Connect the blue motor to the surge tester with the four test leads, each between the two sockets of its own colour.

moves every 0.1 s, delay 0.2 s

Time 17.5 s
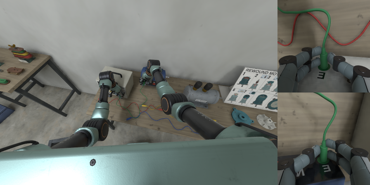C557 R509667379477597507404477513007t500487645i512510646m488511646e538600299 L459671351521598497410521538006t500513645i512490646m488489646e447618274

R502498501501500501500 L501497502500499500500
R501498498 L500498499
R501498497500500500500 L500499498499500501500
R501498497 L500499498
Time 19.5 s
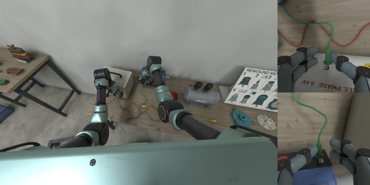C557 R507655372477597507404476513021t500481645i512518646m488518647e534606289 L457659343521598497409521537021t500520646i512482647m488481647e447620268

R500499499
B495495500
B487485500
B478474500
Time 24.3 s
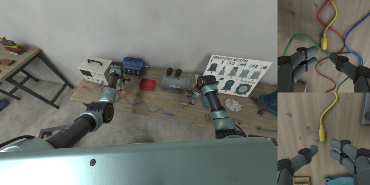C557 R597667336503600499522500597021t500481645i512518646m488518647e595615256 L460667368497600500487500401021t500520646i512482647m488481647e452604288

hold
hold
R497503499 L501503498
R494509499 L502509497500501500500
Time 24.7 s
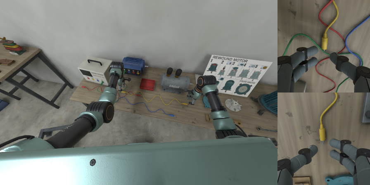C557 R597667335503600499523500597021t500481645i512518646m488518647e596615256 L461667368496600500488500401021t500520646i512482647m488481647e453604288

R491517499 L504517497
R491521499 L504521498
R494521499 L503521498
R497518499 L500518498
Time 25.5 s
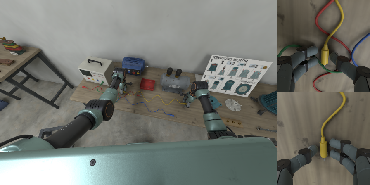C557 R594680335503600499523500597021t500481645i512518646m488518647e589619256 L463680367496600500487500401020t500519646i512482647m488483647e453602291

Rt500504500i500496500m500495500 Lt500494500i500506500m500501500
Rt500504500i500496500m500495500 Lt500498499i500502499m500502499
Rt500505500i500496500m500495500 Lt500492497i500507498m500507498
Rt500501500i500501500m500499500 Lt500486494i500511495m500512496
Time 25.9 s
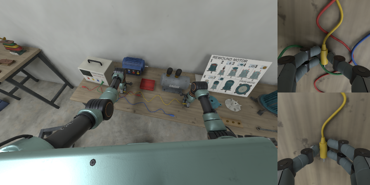C557 R594680336503600499523500597012t500485645i512514646m488513647e589619257 L463680368496600501487501401011t500514647i512487648m488484647e453601291

Rt500506498i500497499m500495498 Lt500483492i500514494m500515495
Rt500512495i500492497m500491496 Lt500485493
Rt500516493i500489496m500488495 Lm500512496
R499500499 L499501497
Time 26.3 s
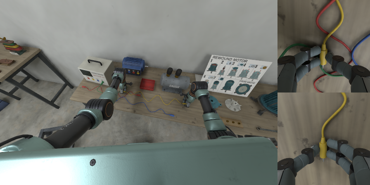C557 R594680336503600499522500597010t500485646i512513646m488512647e589619257 L463680368496600501487501401007t500511645i512487647m488487646e453601292

R499493499i500489496m500488495 L499490497
R499484497 L499477497
R497475487 L496463499
R494472475 L492457499
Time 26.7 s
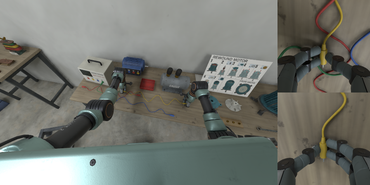C557 R594679335503600499523500597008t500487645i512512646m488511647e589619256 L463677367496600500487500401007t500511645i512487647m488488646e453602290

R493478472 L491465499
R494487477 L492479500500501500500
R496494488 L494490501
hold
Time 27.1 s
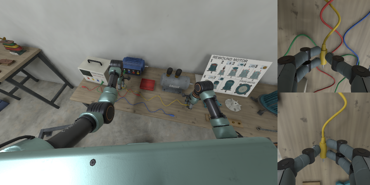C557 R592669327503600500522500597008t500487645i512512646m488511647e595617249 L460662368496600501486500401007t500511645i512487647m488488646e453604288

hold
R499499499
hold
B501500500
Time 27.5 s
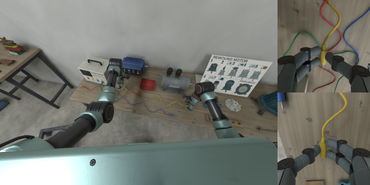C557 R591668325503600499523500597008t500487645i512512646m488511647e597616246 L459661368496600500486500401007t500511645i512487647m488488646e453604288

B509503500
B523507500
B537511500
B545513500
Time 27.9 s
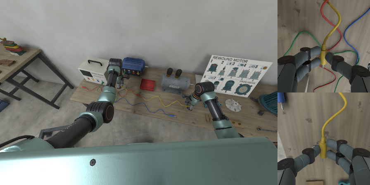C557 R591668326503600500523500597008t500487645i512512646m488511647e597617247 L459660369496600501486500401007t500511645i512487647m488488646e452604289

B547514500
B539512500
B527509500
B510503499
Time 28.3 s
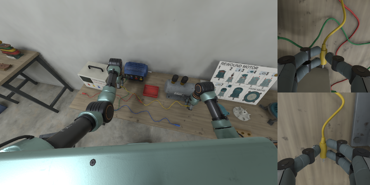C557 R591669324503600499523501597008t500487645i512512646m488511647e598616242 L459662368496600500486499401007t500511645i512487647m488488646e454604285

hold
R501498495501500500500
hold
hold
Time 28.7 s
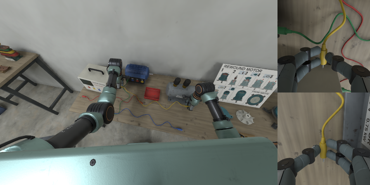C557 R591668324503600499523500597008t500487645i512512646m488511647e598616245 L459661367496600501486500401007t500511645i512487647m488488646e453605288

hold
hold
R500498498
hold
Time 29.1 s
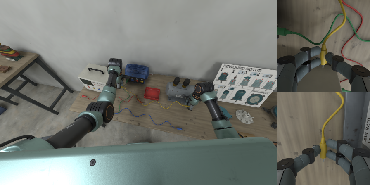C557 R591669324503600499523500597008t500487645i512512646m488511647e597617245 L459661368496600500486500401007t500511645i512487647m488488646e453604288

hold
hold
R495493502500498500500 L489499479497502496500
R490487504501495500500 L479499458495505493500
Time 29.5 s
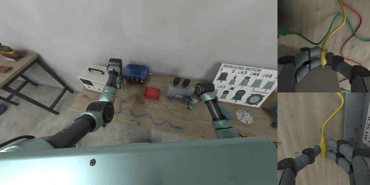C557 R591668325503600499523500597008t500487645i512512646m488511647e597616246 L459661368496600501486500401007t500511645i512487647m488488646e453604289

R481481507502491499500 L475500460497509496500
R473478511503487499500 L475500474501514501500
R468483515503485500500 L475500485503516503500
R467491516503484500500 L475501488503517503500
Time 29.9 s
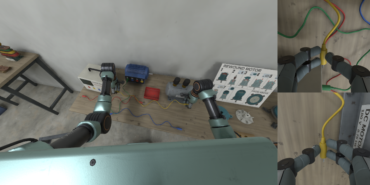C557 R586663328504600502513498599008t500487645i512512646m488511647e594618248 L451661355501600497476497403007t500511645i512487647m488488646e449613279

R466494515503483500500 L474501488502518503500
R465495513503483500500 L473501486502518502500
R465497511503484500500 L474500486501517500500
R465500510504484500500 L474500487500517500500
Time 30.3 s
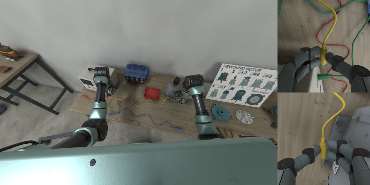C557 R571659335503600507488494599008t500487645i512512646m488511647e579623254 L440661350497600501451500413007t500511645i512487647m488488646e444618271

R466502513504484501500 L475500493500516500500
R467502518503483501500 L477500499500517500500
R468500521503484501500 L478500503500517500500
R468499521503484502500 L479500504500517501500
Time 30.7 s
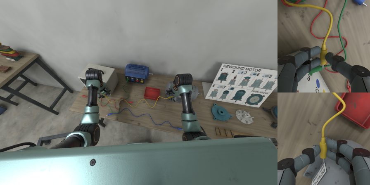C557 R557659341500599512465489593008t500487645i512512646m488511647e563626258 L430662346498600503431500428006t500511645i512487647m488488646e436621267

R468499519503484502500 L479500503500517501500
R468499518503483502500 L479499502500517500500
R467499518502483503500 L478499502500517500500
R467499517501484504500 L478500503500518500500
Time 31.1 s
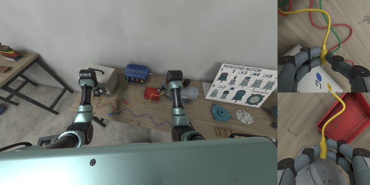C557 R543660350494599515443484581008t500487645i512512646m488511647e551624264 L420662348498600503415500448006t500511645i512487647m488488646e428620268

R468499516501484505500 L479500503500517500500
R468499517501484505500 L479500502500517500500
R468499517500484505500 L479499502500518500500
R468499517501484505500 L479500503500518500500
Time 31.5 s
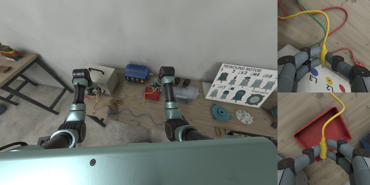C557 R528660358485598514426479564008t500487645i512512646m488511647e543620271 L411663350499600503404500472006t500511645i512487647m488488646e420618269

R468499516501484506500 L479500503501517500500
R468499516501484506500 L479500502501517500500
R471500515502484504500 L482500503500517500500
R475502513504484502500 L485502504500517500500
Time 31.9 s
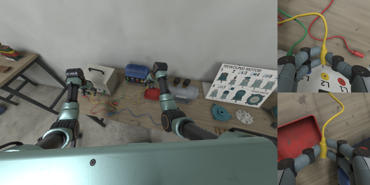C557 R514660366474596509415473544008t500487645i512512646m488511647e539614280 L402663351500600504400500498006t500511645i512487647m488488646e413616270

R481507509505485501500 L489507504500516500500
R489512505505487501500 L494513505500514500500
R496511502504491500500 L500511509501509501500
R500507500503495499500 L504507512501505501500
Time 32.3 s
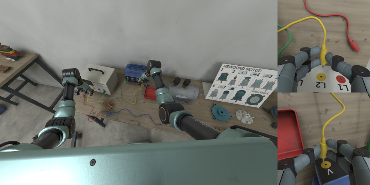C557 R504662371470595508408469522008t500487645i512512646m488511647e536608288 L396666353501600503403501522006t500511645i512487647m488488646e409613272

R501504499 L505503510
R501501499501500500500
hold
hold
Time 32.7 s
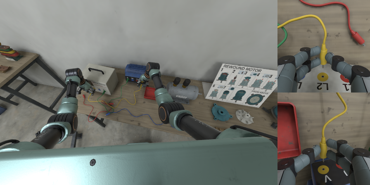C557 R503666372470595509406469515008t500487645i512512646m488511647e535608288 L397670358501600504404500529006t500511645i512487647m488488646e411611277

hold
hold
hold
R502499499
hold
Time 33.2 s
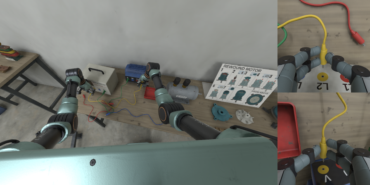C557 R503666372470595509406469515008t500487645i512512646m488511647e535608288 L397670358501600504404500529006t500511645i512487647m488488646e412611277

hold
hold
R501499501 L501498502500501500500
R502498504 L502498505
R502498506499500500500 L503497506500501500500
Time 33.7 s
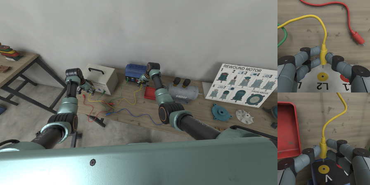C557 R503666372470595509406469515008t500487645i512512646m488511647e535608288 L397670358501600504404500529006t500511645i512487647m488488646e412611277

R502499506 L503498506500502500500
R502499505 L502497506
R502499504 L502498505
R502498505 L503498506
